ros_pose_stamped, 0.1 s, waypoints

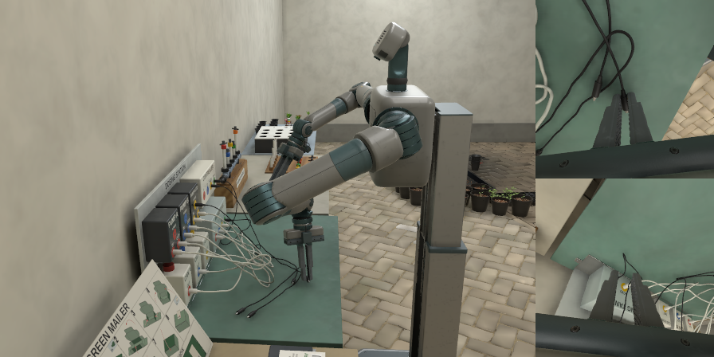R 498 -400 195, 47 33 -82, -58 82 0, 22. L 342 136 32, -8 23 -97, -94 -34 0, 11. Base. Camera 288 1671 887, 11 -94 -31, -99 -11 -3
right_pose: {position: {x: 0.4984, y: -0.3997, z: 0.1950}, orientation: {x: -0.289, y: 0.908, z: 0.093, w: 0.288}}
right_gripper: {position: 0.0219}
left_pose: {position: {x: 0.3421, y: 0.1363, z: 0.0323}, orientation: {x: -0.813, y: 0.570, z: 0.100, w: 0.070}}
left_gripper: {position: 0.0108}
base: {forward: 0.0000, left: 0.0000, turn_left: 0.000}

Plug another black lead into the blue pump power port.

right_pose: {position: {x: 0.4978, y: -0.4004, z: 0.1954}, orientation: {x: -0.284, y: 0.911, z: 0.088, w: 0.286}}
left_pose: {position: {x: 0.2933, y: 0.1626, z: 0.0489}, orientation: {x: -0.924, y: 0.363, z: 0.114, w: 0.045}}
left_gripper: {position: 0.0000}
base: {forward: 0.0004, left: 0.0000, turn_left: 0.001}
